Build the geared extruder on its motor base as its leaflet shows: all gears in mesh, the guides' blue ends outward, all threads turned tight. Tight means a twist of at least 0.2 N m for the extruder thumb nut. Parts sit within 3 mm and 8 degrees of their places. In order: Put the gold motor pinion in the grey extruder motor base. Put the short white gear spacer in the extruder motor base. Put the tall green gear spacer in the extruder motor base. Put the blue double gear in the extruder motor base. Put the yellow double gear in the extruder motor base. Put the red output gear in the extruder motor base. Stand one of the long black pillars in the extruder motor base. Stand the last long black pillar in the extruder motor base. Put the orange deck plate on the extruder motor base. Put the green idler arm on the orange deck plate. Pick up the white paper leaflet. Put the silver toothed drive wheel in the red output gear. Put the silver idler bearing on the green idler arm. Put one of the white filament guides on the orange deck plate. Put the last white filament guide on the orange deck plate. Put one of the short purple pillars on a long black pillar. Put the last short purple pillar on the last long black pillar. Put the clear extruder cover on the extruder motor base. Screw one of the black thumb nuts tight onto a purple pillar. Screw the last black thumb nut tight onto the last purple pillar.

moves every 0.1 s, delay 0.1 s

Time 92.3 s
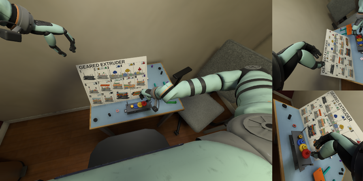C558 R513636320500600500426500568018t513524605i520555605m506555606e602570306 L435562332500600501441500420020t513477605i520444605m505444605e373528259 E487554

B500500501
B501496509
B503489523
B505482538
B507477551
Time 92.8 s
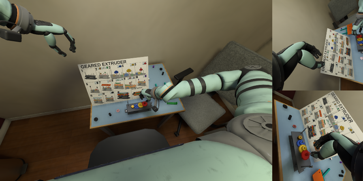C558 R514636320500600500426500568018t513524605i520555605m506555606e603570309 L436562332500600501441501420020t513477605i520444605m505444605e375528258 E487554

B509473560
B510470566
B510469567
B510471564
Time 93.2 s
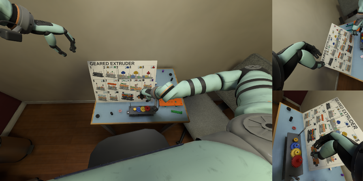C558 R513637320500600500426500568018t513524605i520555605m506555606e601570306 L435562332500600501441500420020t513477605i520444605m505444605e373528259 E487554

B509474557
B507479547
B504486533
B502493516
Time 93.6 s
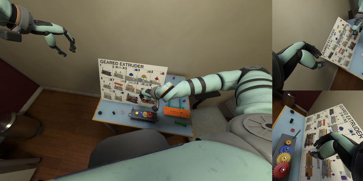C558 R513637319500600500426500568018t513524605i520555605m506555606e601570307 L435562332500600500441500420020t513477605i520444605m505444605e372528257 E487554

hold
hold
hold
hold
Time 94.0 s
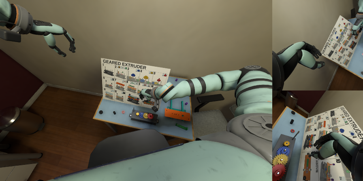C558 R513636320500600500426500568018t513524605i520555605m506555606e602570306 L435562332500600501441501420020t513477605i520444605m505444605e373528259 E487554

hold
hold
hold
hold
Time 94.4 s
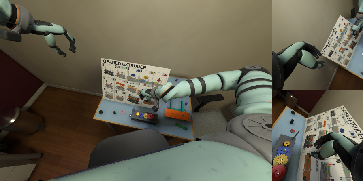C558 R513637320500600500426500568018t513524605i520555605m506555606e602570306 L435562332500600500441500420020t513477605i520444605m505444605e373528259 E487554

R502499498500501500500
R513501496500505500500t500495500i500505500m500505500
R527504494500509500500
R539507492500513500500
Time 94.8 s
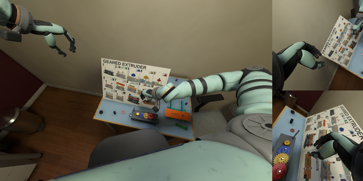C558 R516637319500600500429500570020t513523605i520555605m506556606e604570304 L435562332500600501441501420020t513477605i520444605m505444605e373528259 E487554

R547509490500516500500
R551510489500517500500
R550510491500517500500e525485470
R548510495500517499500e520483475
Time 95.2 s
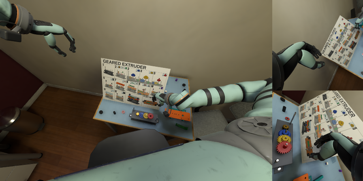C558 R535641315499600500447500585028t512519605i520560605m506560606e616567291 L435562332500600501441500420020t513477605i520444605m505444605e373528259 E487554

R547510500500518499500e515484478
R545509506500518499500e511485483
R544509511501518499500e508488487
R541510517501517500500e505491492
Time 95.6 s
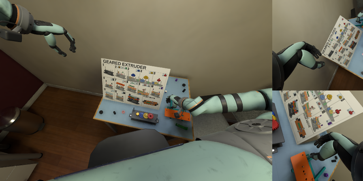C558 R556646316500600499471500596028t512519605i520560605m506560606e623559281 L435562332500600501441501420020t513477605i520444605m505444605e373528259 E487554

R539509523500517500500
R536509530500518499500
R533509535500517499500
R530508539500517499500
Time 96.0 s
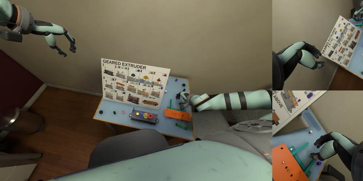C558 R574651326500600500498500600028t512519605i520560605m506560606e624557279 L435562332500600501441500420020t513477605i520444605m505444605e373528259 E487554

R529508540501517499500
R528508541501516500500
R527508540500515500500
R522506532500513499500
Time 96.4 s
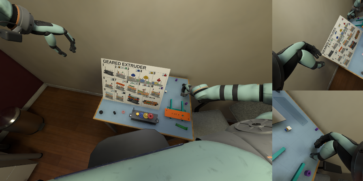C558 R588656344499600500524500597028t512519605i520560605m506560606e622561283 L435562332500600501441500420020t513477605i520444605m505444605e373528259 E487554

R515503523501509499500e492507512
R507501512501504499500
hold
R500497499
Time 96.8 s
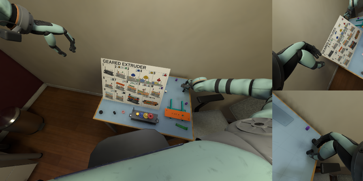C558 R595658354500600500537500593028t512519605i520560605m506560606e619564287 L435562332500600500441500420020t513477605i520444605m505444605e373528259 E487554

hold
R500500499t500504500i500497500m500496500
R500506498t500506500i500495500m500494500
R500511498500501500500t500506500i500495500
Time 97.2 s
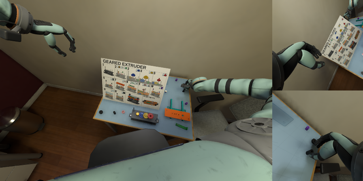C558 R596658355500600500537500593027t512519605i520559605m506559606e619564288 L435562332500600501441500420020t513477605i520444605m505444605e373528259 E487554

R500512498t500505500i500495500m500494500
R501510498t500505500i500495500m500494500
R499506498t500505500i500495500m500494500
Rt500505500i500495500m500494499
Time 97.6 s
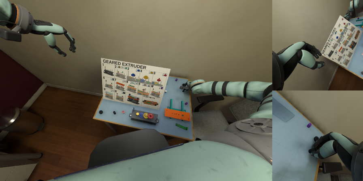C558 R596664354500600500538500592014t513526605i520553605m506552606e618568288 L435562332500600500441500420020t513477605i520444605m505444605e373528259 E487554

Rt500501500i500494500
Rt501506498i499497499m499497498
Rt501513495i498495498m499495497
Rt502519493i498494497m499493497
